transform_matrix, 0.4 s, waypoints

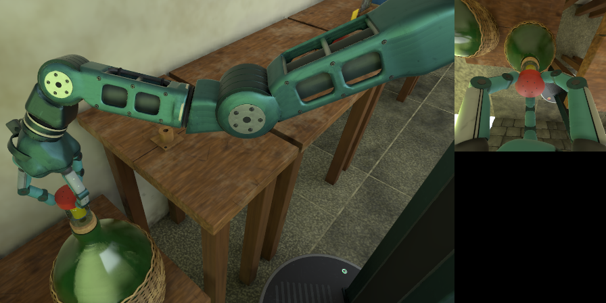R 694 38 121, 0 0 -100, -88 -48 0, 44, tips 0 -30 151, 26 15 151, -27 16 151. Base. Camera 383 391 593, 2 -73 -69, -100 -6 3
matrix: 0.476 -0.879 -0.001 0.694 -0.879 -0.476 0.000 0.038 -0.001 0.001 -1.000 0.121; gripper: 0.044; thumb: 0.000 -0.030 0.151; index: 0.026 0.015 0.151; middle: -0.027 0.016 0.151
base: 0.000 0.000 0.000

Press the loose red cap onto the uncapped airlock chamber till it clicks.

matrix: 0.475 -0.880 -0.010 0.692 -0.880 -0.475 -0.005 0.037 -0.001 0.011 -1.000 0.094; gripper: 0.029; thumb: 0.000 0.004 0.133; index: -0.014 -0.007 0.124; middle: 0.014 -0.009 0.121
